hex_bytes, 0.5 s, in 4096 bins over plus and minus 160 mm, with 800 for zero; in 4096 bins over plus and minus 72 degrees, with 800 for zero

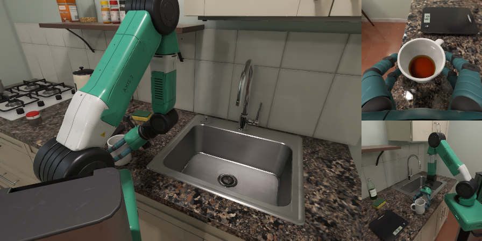R -234 460 638, -72 63 29, 38 1 92, 90, tips 18 -54 147, 18 52 147, -18 52 147, -18 -52 147. Camera 1433, 0 47 88, 100 0 0

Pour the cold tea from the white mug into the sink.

7F88018108008008005A18007F08008007A67FF8007A67FF80085A7FF
